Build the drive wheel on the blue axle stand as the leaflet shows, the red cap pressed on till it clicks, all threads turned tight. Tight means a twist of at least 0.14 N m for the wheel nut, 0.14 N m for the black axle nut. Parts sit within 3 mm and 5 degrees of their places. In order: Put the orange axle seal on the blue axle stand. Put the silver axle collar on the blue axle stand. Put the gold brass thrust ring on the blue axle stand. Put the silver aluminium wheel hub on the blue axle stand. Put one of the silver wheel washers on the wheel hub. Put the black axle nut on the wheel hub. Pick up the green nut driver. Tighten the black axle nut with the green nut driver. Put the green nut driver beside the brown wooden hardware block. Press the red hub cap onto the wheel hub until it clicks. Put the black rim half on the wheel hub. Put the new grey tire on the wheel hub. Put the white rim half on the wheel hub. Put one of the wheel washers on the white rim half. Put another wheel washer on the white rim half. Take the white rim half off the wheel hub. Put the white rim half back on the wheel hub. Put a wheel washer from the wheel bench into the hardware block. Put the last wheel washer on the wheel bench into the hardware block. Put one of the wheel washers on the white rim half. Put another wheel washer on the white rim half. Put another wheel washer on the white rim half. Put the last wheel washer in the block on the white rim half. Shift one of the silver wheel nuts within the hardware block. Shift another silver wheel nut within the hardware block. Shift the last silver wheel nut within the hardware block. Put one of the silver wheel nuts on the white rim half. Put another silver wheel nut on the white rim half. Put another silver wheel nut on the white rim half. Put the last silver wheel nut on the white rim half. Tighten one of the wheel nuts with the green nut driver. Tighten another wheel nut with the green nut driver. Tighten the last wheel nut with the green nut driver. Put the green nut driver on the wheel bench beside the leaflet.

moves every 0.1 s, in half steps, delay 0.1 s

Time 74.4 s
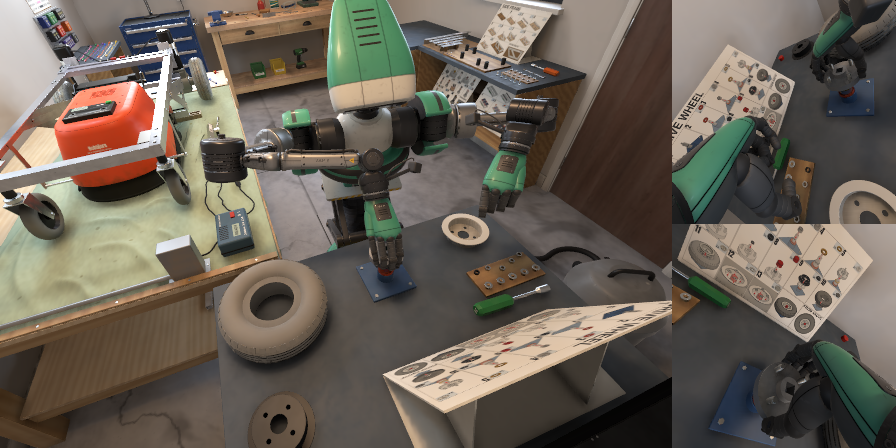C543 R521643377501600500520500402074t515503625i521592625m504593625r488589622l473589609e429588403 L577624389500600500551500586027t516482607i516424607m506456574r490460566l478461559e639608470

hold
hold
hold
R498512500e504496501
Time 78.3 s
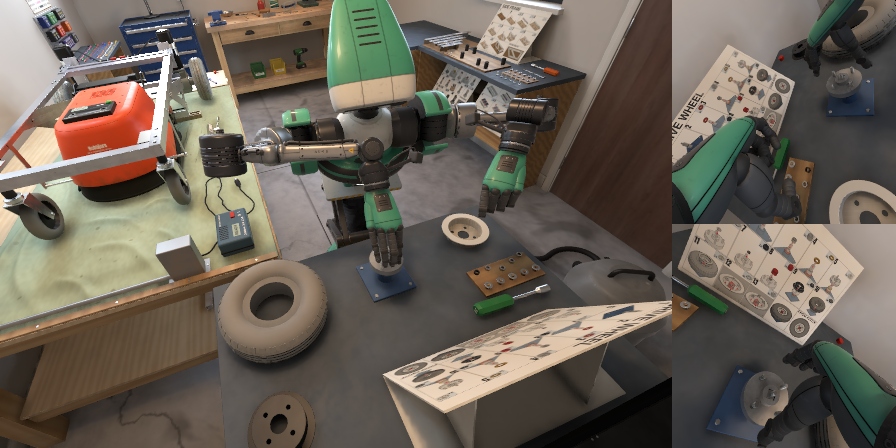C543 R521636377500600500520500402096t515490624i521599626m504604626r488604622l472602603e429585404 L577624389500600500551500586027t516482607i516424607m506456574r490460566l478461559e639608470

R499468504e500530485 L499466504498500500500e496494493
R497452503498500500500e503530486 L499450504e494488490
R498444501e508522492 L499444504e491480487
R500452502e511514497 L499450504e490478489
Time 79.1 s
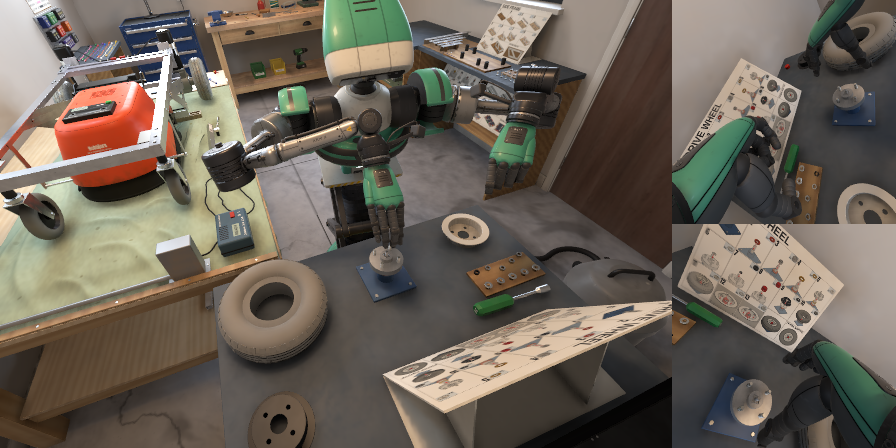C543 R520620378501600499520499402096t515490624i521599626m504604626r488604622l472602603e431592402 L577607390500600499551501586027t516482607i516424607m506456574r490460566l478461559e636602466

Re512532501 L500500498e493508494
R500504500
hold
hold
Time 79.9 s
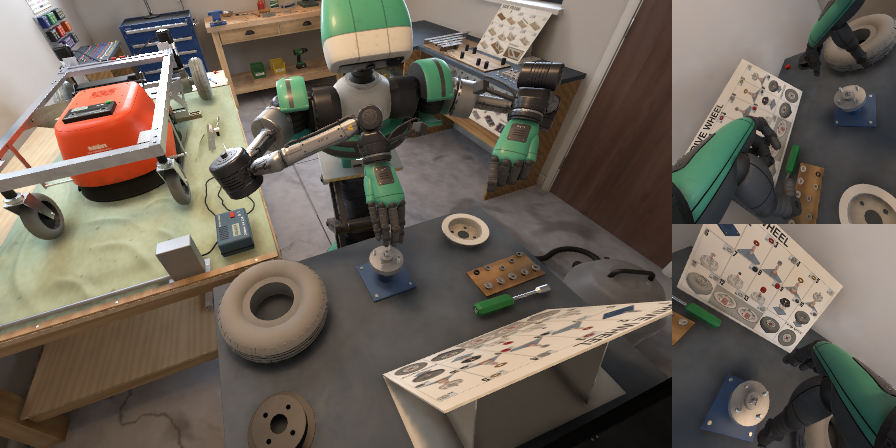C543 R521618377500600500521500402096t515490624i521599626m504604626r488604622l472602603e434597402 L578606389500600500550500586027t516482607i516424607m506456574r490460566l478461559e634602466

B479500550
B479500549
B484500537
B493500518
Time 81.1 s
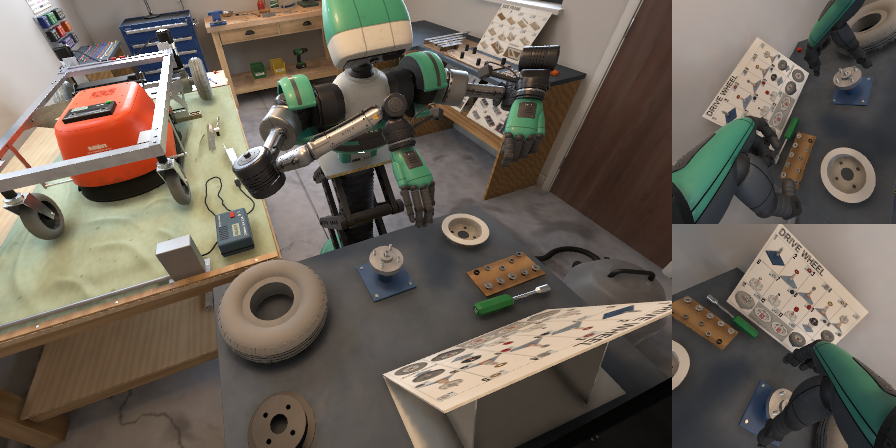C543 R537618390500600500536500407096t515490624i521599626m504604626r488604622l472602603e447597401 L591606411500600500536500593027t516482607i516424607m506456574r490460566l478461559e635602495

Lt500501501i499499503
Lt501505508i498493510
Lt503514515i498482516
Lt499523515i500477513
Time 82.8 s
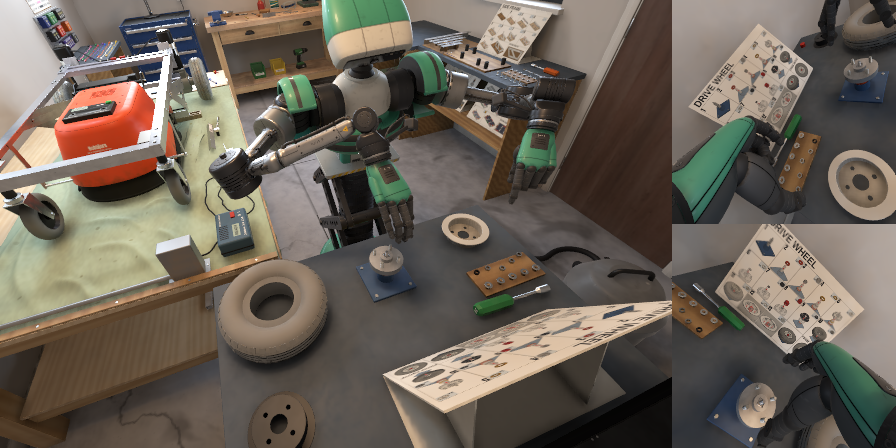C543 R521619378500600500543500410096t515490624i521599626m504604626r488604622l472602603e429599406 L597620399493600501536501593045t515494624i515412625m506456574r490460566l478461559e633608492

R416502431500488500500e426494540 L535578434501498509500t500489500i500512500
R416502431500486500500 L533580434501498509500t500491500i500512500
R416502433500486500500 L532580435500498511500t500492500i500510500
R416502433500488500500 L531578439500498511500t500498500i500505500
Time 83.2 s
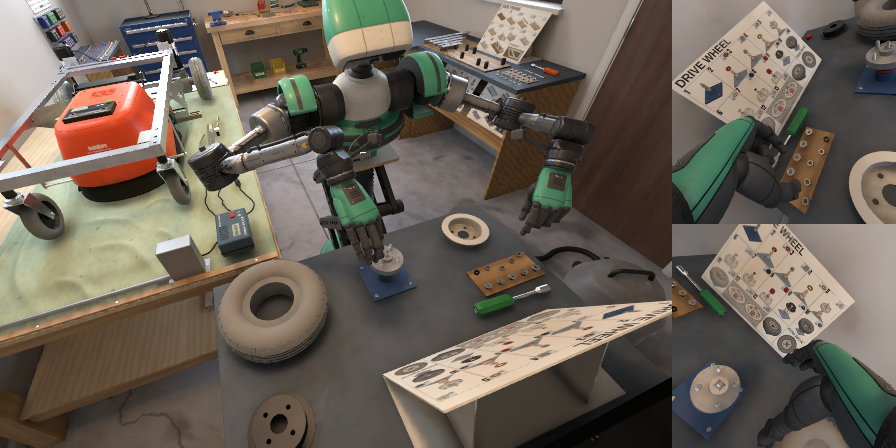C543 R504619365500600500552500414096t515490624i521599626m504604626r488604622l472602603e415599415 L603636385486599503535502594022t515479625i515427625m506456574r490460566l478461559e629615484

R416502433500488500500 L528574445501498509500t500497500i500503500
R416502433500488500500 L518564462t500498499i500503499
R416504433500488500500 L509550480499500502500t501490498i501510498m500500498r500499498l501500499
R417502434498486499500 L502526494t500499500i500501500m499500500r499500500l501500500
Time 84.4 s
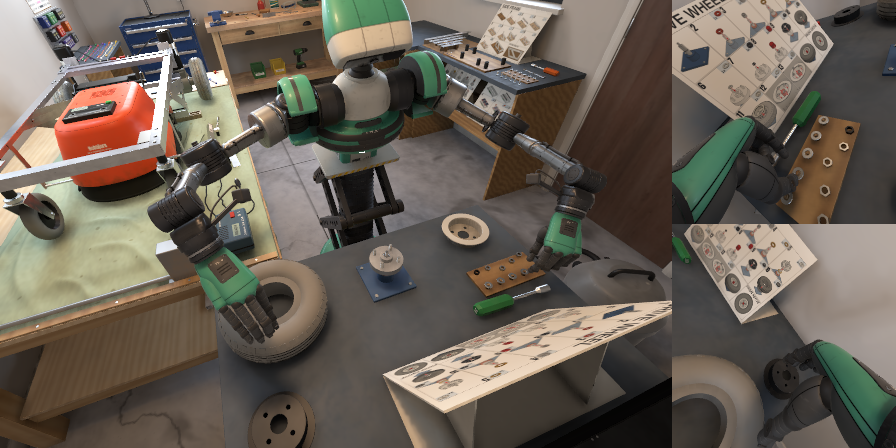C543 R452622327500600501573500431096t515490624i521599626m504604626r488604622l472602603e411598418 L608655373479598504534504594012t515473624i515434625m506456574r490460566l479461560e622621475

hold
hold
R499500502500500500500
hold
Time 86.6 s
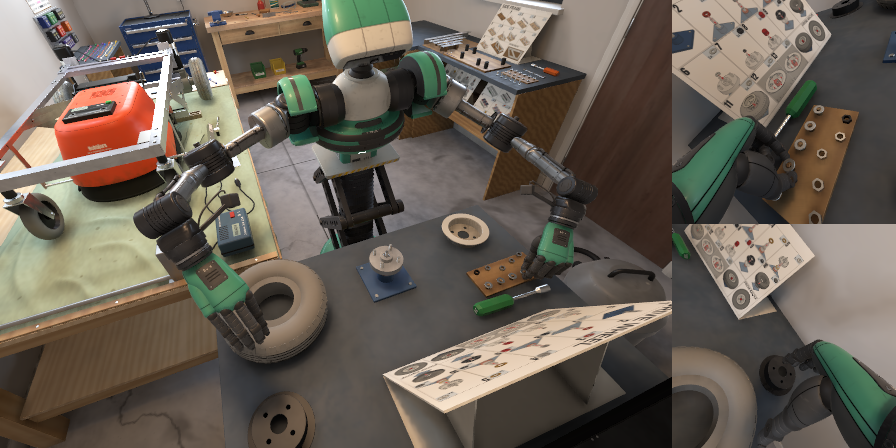C543 R449622325500600500574500432096t515490624i521599626m504604626r488604622l472602603e412598417 L607664373479598504534504594007t515469625i515438626m506456574r490460566l479461560e622623476

hold
Lm500500499r500500499
hold
Li500501500
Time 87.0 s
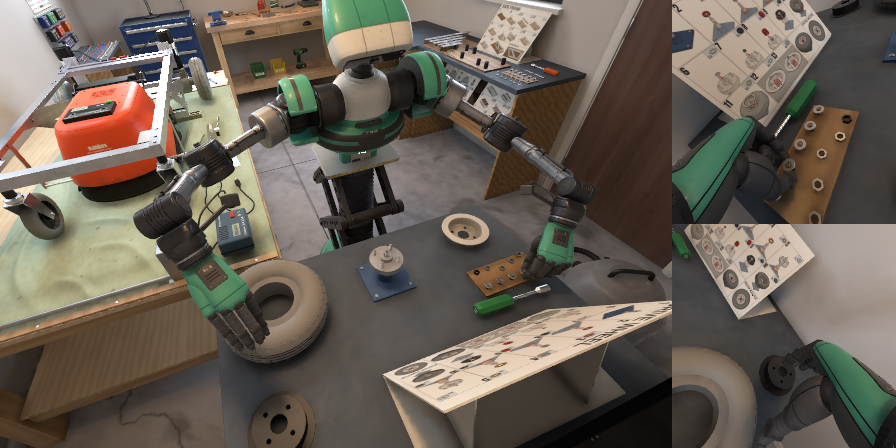C543 R449622325500600500574500432096t515490624i521599626m504604626r488604622l472602603e412598417 L607664373479598504534504594007t515469624i515438625m506456573r490460565l479461559e622623476

hold
Lt501498500
hold
hold
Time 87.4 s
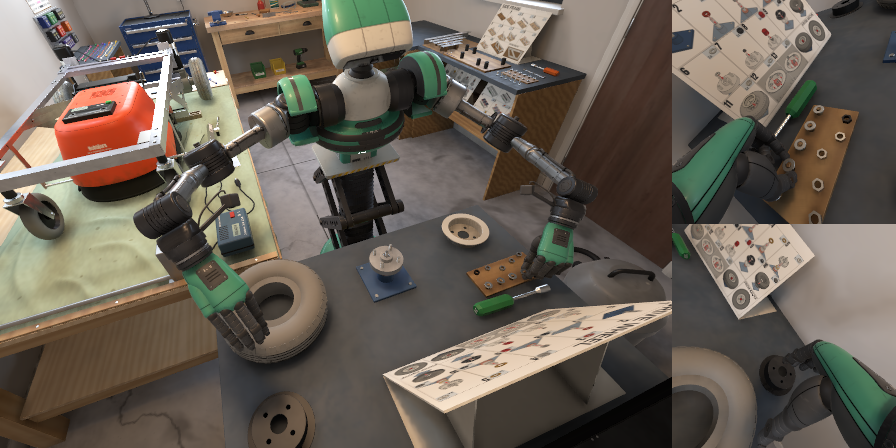C543 R449622325500600500574500432096t515490624i521599626m504604626r488604622l472602603e412598417 L607664373479598504534504594007t515469624i515438625m506456573r490460565l479461559e622623476

hold
hold
L502496501
L502494501
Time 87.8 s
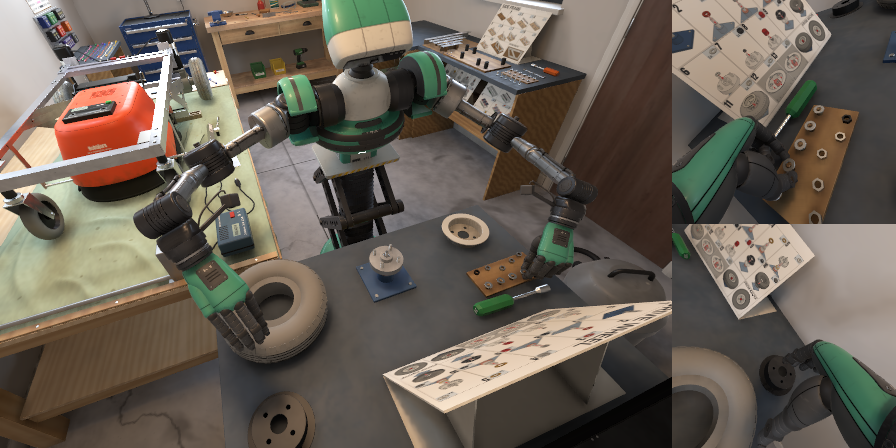C543 R449622325500600500574500432096t515490624i521599626m504604626r488604622l472602603e412598417 L607664373479598504534504594007t515469625i515438625m506456573r490460565l479461559e622623476

L500490500
L497486501
L495470502500498500500
L487454501
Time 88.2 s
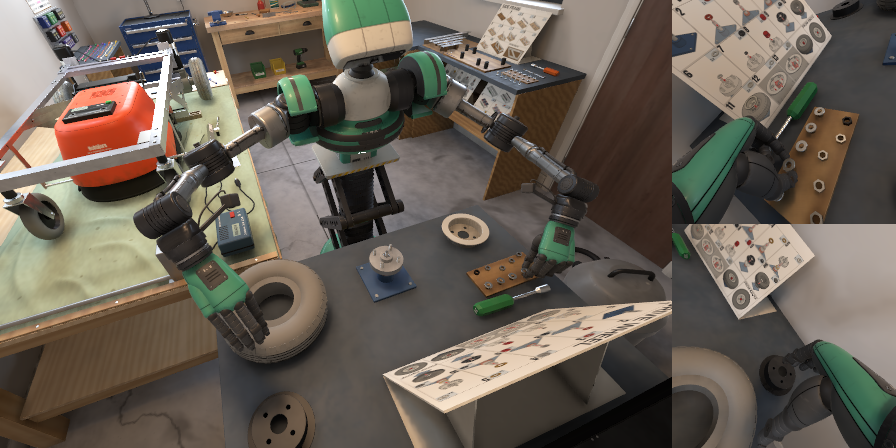C543 R449622325500600500574500432096t515490624i521599626m504604626r488604622l472602603e412598417 L607662373479598504534504594007t515469625i515438625m506456573r490460565l479461559e622623476

L461448500500496500500
L431454499500492500500
L409462500500490500500
L398466500500488500500
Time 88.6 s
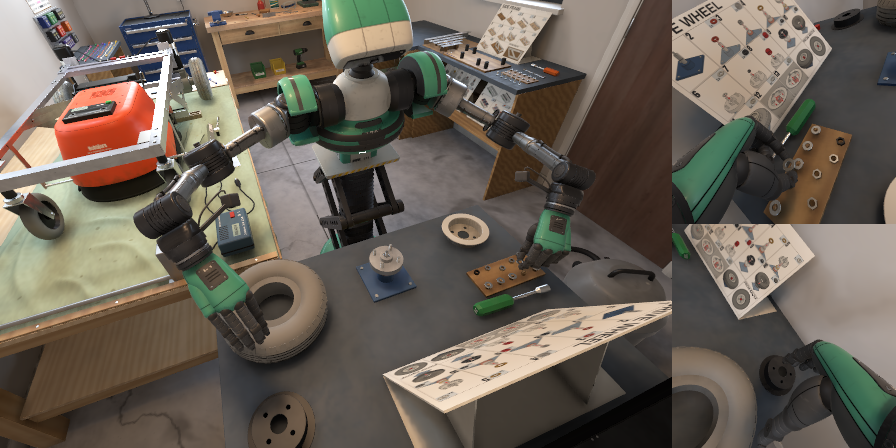C543 R449622325500600500574500432096t515490624i521599626m504604626r488604622l472602603e412598417 L600653374479598503531504595007t515469625i515438625m506456573r490460565l479461559e623621477

L393470500500488500500
L391470501499488502500e492496479
L391468501499488502500
L392470499501488503500
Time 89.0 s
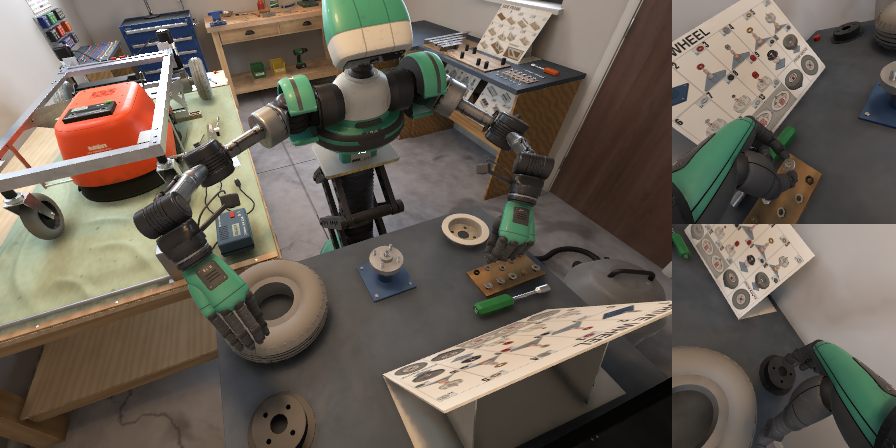C543 R449622325500600500574500432096t515490624i521599626m504604626r488604622l472602603e412598417 L578646374479598501523504597007t515469625i515438625m506456573r490460565l479461559e622621474

L393470500502488501500
L393470500500488500500
L393470500500488500500
L391470501500488500500
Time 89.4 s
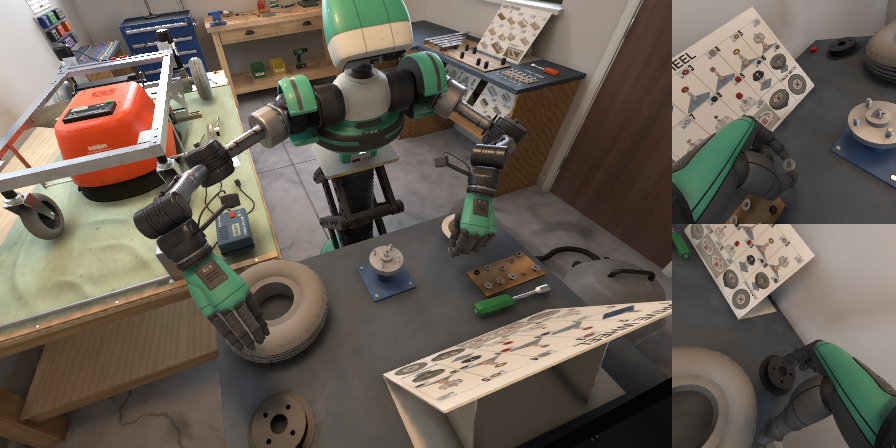C543 R449622325500600500574500432096t515490624i521599626m504604626r488604622l472602603e412598417 L556640375479598499514504599007t515469625i515438625m506456573r490460565l479461559e616621466

L391474501500488500500
L393478500500488500500
L402490499500488500500
L417504501500490500500e451494462
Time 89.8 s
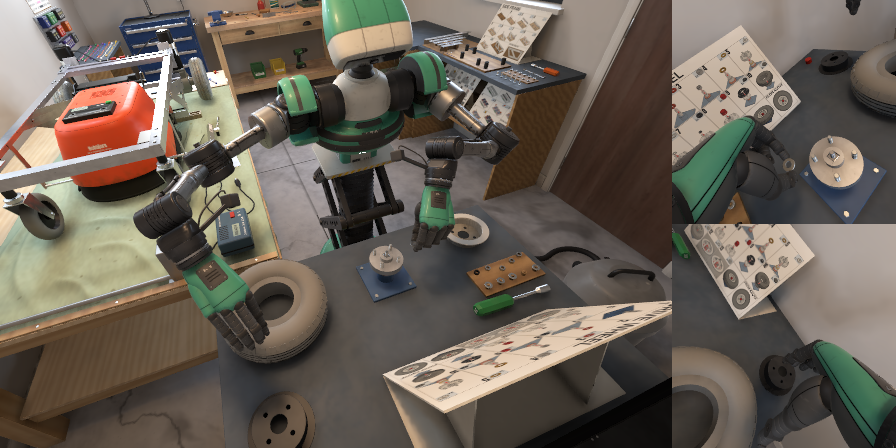C543 R449622325500600500574500432096t515490624i521599626m504604626r488604622l472602603e412598417 L534635376479598497505504600007t515469625i515438625m506456573r490460565l479461559e605620455

L445520500
L473528502499498502500
L493524501
L499510502500498500500
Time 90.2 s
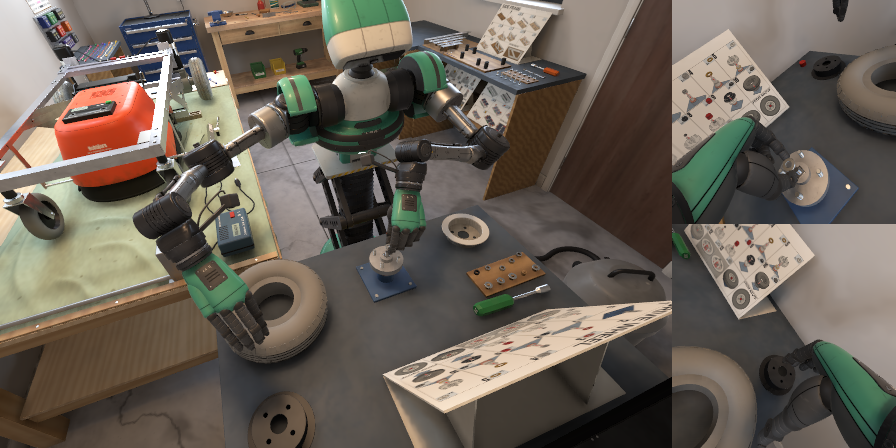C543 R449622324500600500574500432096t515490624i521599626m504604626r488604622l472602603e412598417 L521638377479598496500504600007t515469625i515438625m506456573r490460565l479461559e597620450

hold
hold
L497502503
L494506504
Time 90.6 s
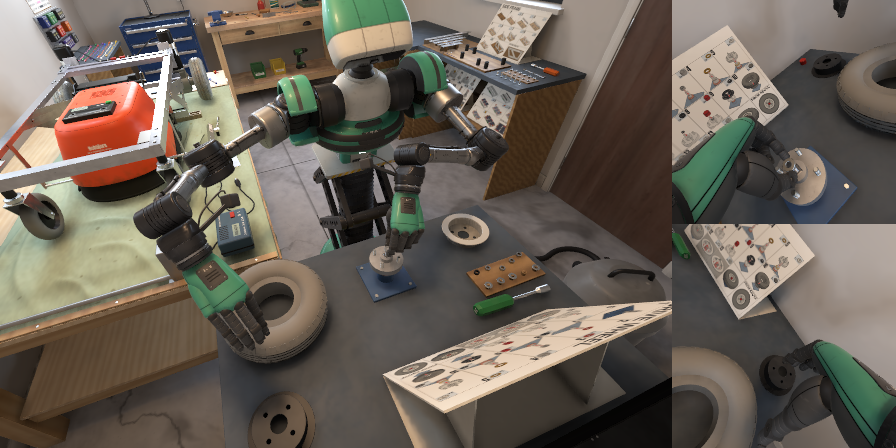C543 R449622325500600500574500432096t515490624i521599626m504604626r488604622l472602603e412598417 L521639377479598496499504600007t515469625i515438625m506456573r490460565l479461559e597621450

L494508504
L498506499
L502502501
hold
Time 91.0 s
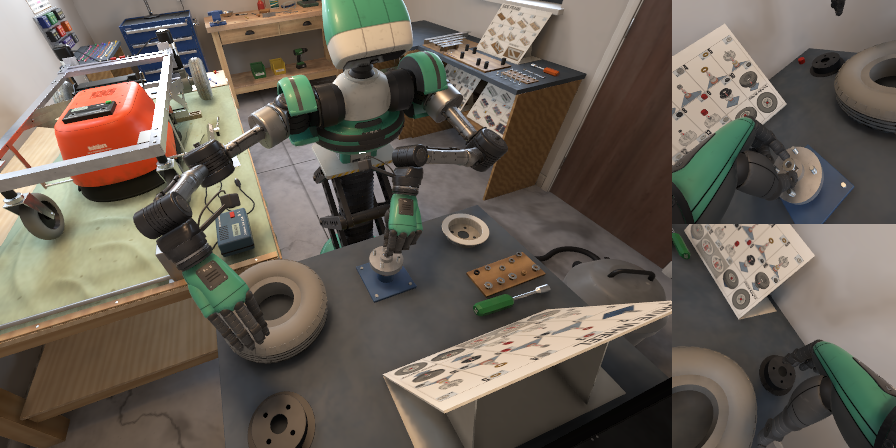C543 R449622325500600500574500432096t515490624i521599626m504604626r488604622l472602603e412598417 L520641377479598496499504600007t515469625i515438625m506456573r490460565l479461559e597622450

L501500503
hold
hold
L498500499
L499500497
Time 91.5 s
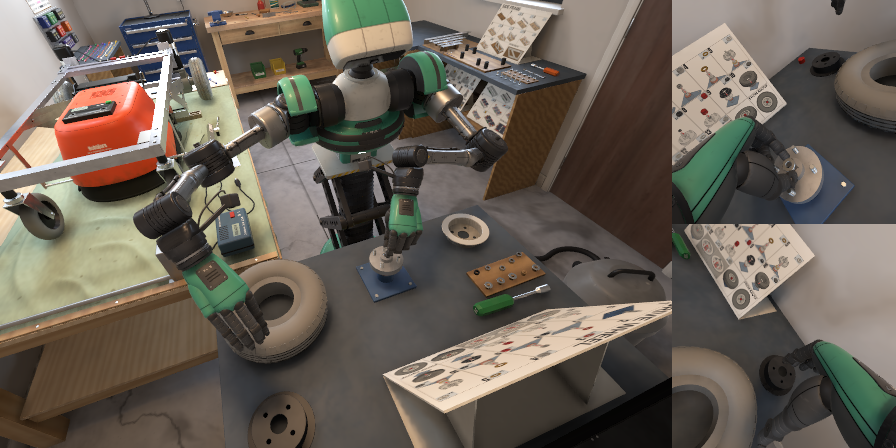C543 R449622325500600500574500432096t515490624i521599626m504604626r488604622l472602603e412598417 L520641377479598496499504600007t515469625i515438625m506456573r490460565l479461559e597622450

L501500498
L503500499
L504500502
L501502503
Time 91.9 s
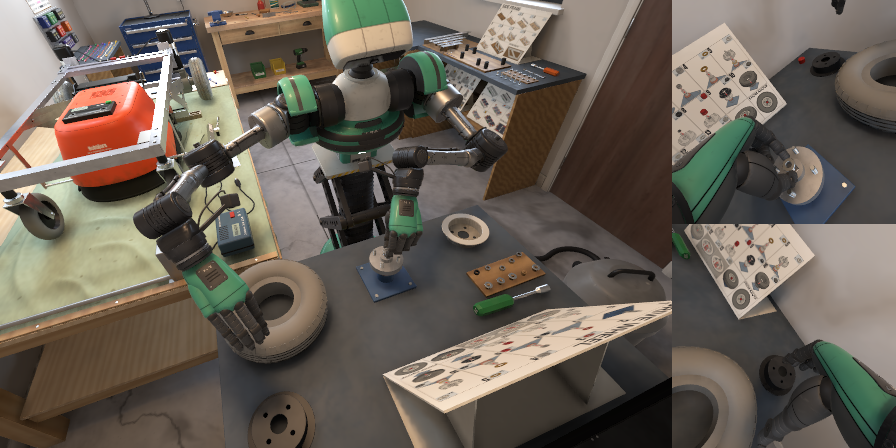C543 R449622325500600500574500432096t515490624i521599626m504604626r488604622l472602603e412598417 L520641377479598496499504600007t515469625i515438625m506456573r490460565l479461559e597622450

L498500504
hold
L498500499
hold
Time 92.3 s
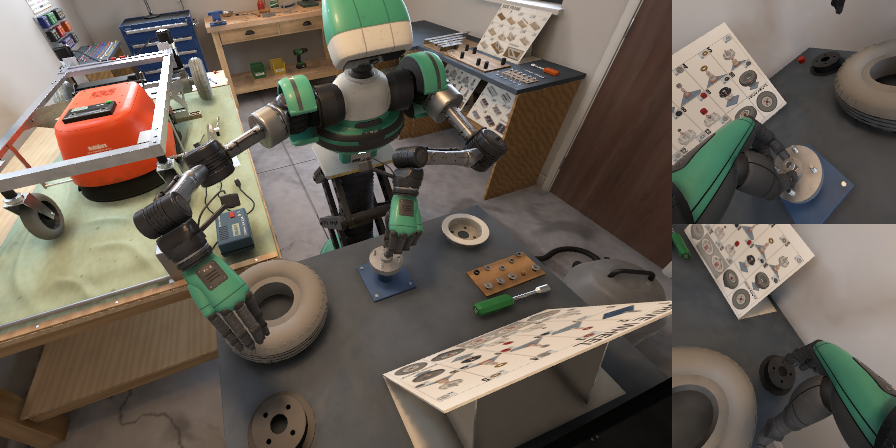C543 R449622325500600500574500432096t515490624i521599626m504604626r488604622l472602603e412598417 L520642377479598496499504600007t515469625i515438625m506456573r490460565l479461559e597622451

L500500500
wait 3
L501500498
hold
L501500503
hold
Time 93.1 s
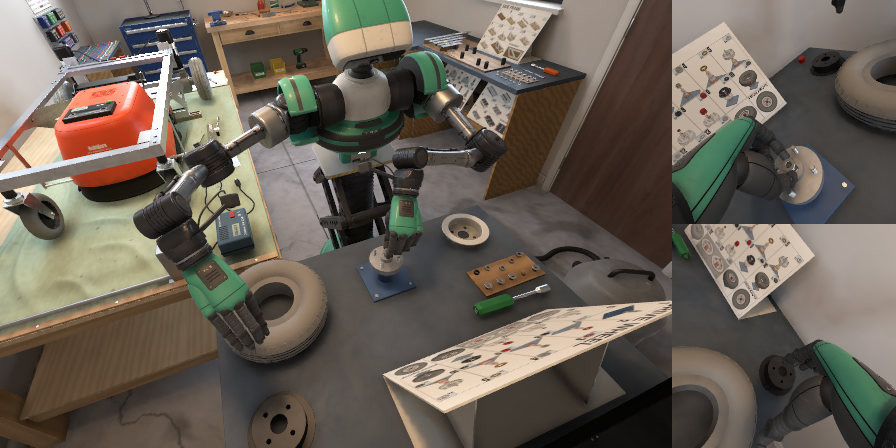C543 R449622325500600500574500432096t515490624i521599626m504604626r488604622l472602603e412598417 L520642377479598496499504600007t515469625i515438625m506456573r490460565l479461559e597622450

L498500504
L497500501
Lt499498500
hold
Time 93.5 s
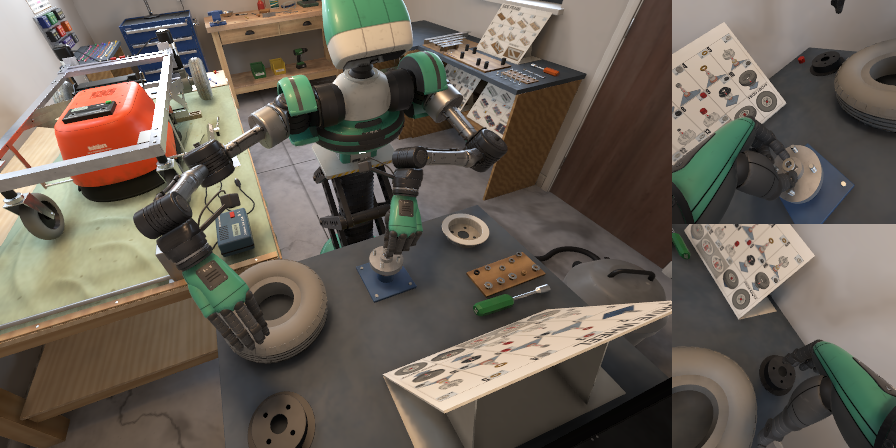C543 R449622325500600500574500432096t515490624i521599626m504604626r488604622l472602603e412598417 L520642377479598496499504600007t515468625i515438625m506456573r490460565l479461559e597622451

L500500500
Lt500499499
hold
hold
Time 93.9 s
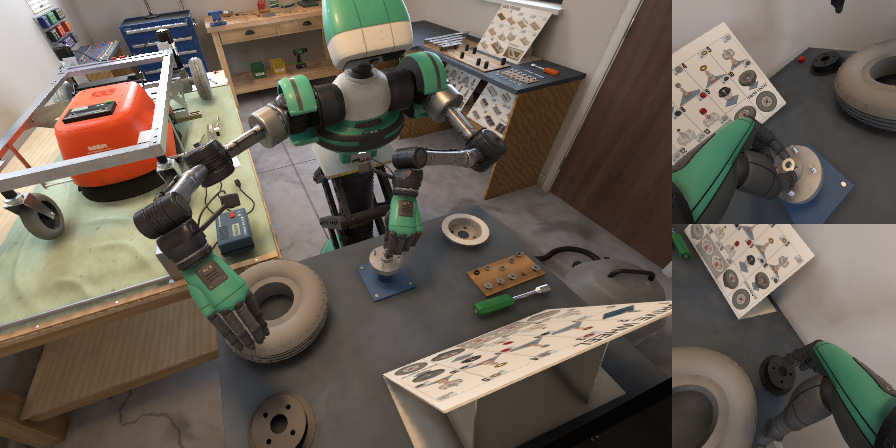C543 R449622325500600500574500432096t515490624i521599626m504604626r488604622l472602603e412598417 L520642377479598496499504600006t514468625i515438625m506456573r490460565l479461559e597622451

hold
L500500500
L501500498
L502500501t501498500
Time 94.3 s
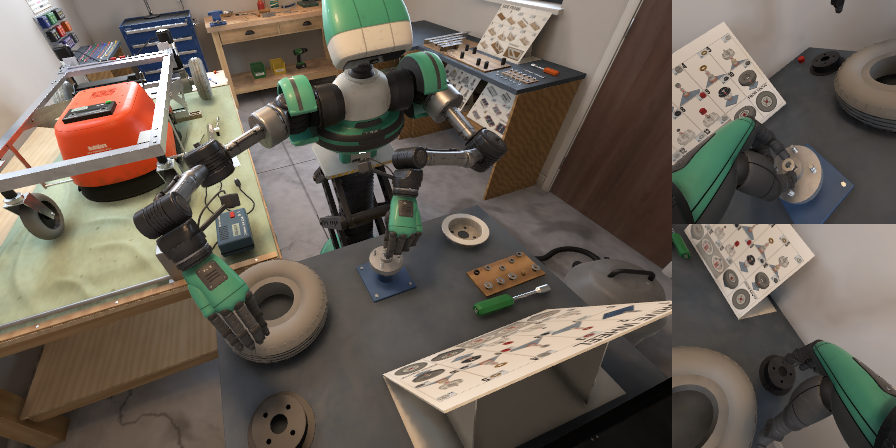C543 R449622325500600500574500432096t515490624i521599626m504604626r488604622l472602603e412598417 L520642377479598496499504600007t514469624i515438625m506456573r490460565l479461559e597622451

hold
L501500503
L499500502
hold
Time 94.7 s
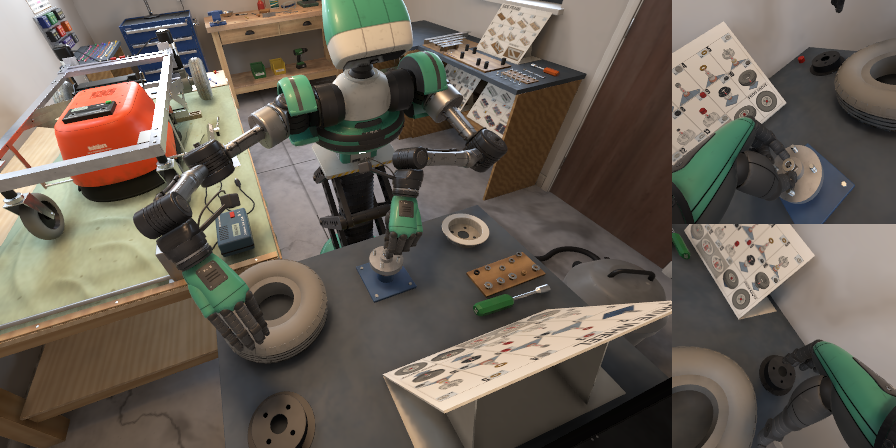C543 R449622325500600500574500432096t515490624i521599626m504604626r488604622l472602603e412598417 L520642377479598496499504600006t515468624i515438625m506456573r490460565l479461559e597623451

L498500499
L498502499
L500502500
hold
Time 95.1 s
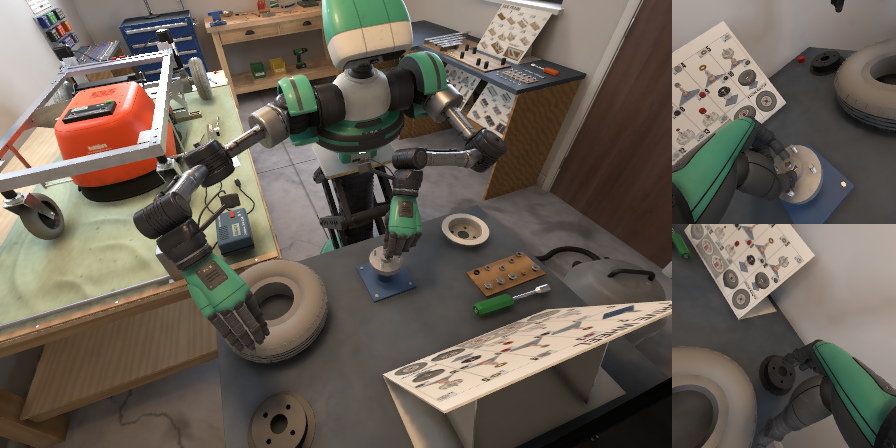C543 R449622325500600500574500432096t515490624i521599626m504604626r488604622l472602603e412598417 L520643377479598496499504600006t515468625i515438625m506456573r490460565l479461559e597623451

hold
hold
Lt500499500i500501500
Lt500501500i500501500
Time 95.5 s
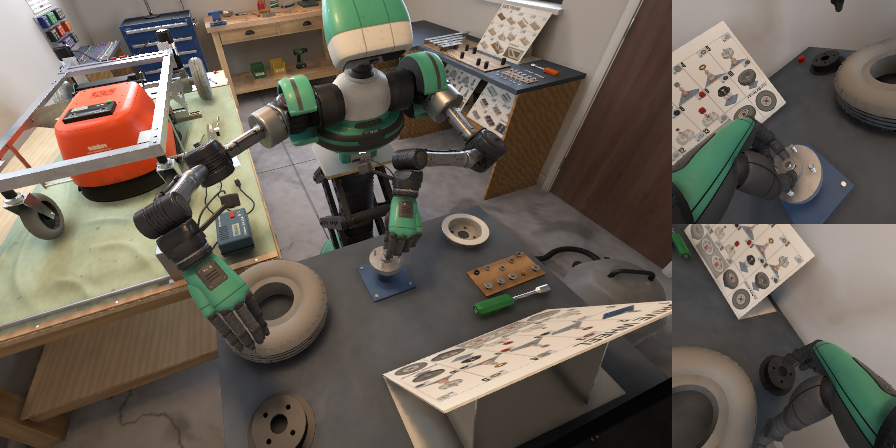C543 R449622325500600500574500432096t515490624i521599626m504604626r488604622l472602603e412598417 L520643377479598496499504600006t515468625i515438625m506456573r490460565l479461559e597623451

Li500499500
Lt500502500i500498500
Lt500502500i500497500
Lt500503500i499497500
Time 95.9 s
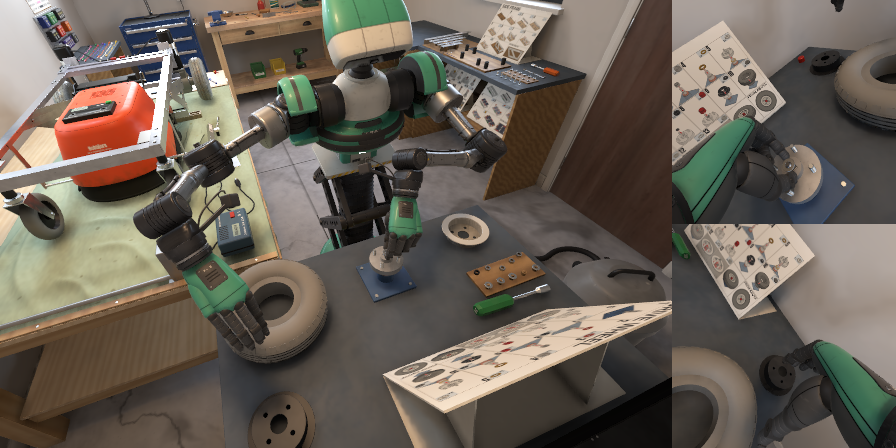C543 R449622325500600500574500432096t515490624i521599626m504604626r488604622l472602603e412598417 L520643377479598496499504600008t515470625i515437625m506456573r490460565l479461559e597623451

Lm500500501r500500501
Li500499500l500500501
hold
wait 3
L500494500
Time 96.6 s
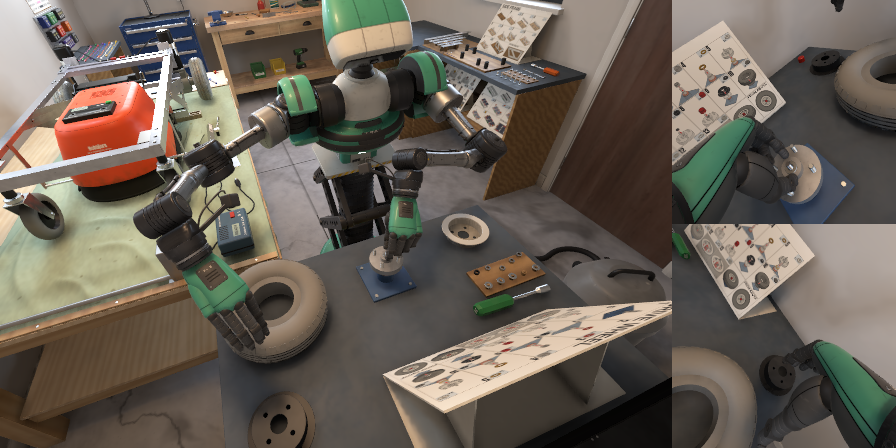C543 R449622325500600500574500432096t515490624i521599626m504604626r488604622l472602603e412598417 L520643377479598496499504600012t514472625i515434626m506456574r490460566l478461560e597623451

L500484500
L499474502
L499468502
L500474500
